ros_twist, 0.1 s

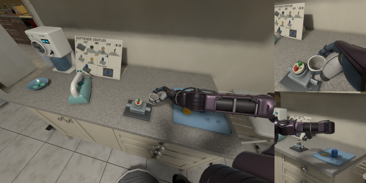R 436 -177 140, 25 66 -71, 94 -35 0, 40, tips 13 11 105, 20 63 105, 5 64 105, -9 35 47, -18 35 43. Base. Camera 129 -21 529, 68 -15 -72, -21 -98 0

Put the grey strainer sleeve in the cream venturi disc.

twist: {linear: {x: 0.090, y: 0.189, z: 0.036}, angular: {x: -0.01, y: 0.01, z: 0.37}}
gripper: {position: 0.025}
thumb: {thumb_x: 0.000, thumb_y: 0.000, thumb_z: 0.000}
index: {index_x: 0.000, index_y: 0.000, index_z: 0.000}
middle: {middle_x: 0.000, middle_y: 0.000, middle_z: 0.000}
ring: {ring_x: 0.000, ring_y: 0.000, ring_z: 0.000}
little: {little_x: 0.000, little_y: 0.000, little_z: 0.000}
cmd_vel: {linear: {x: 0.000, y: 0.000}, angular: {z: 0.00}}
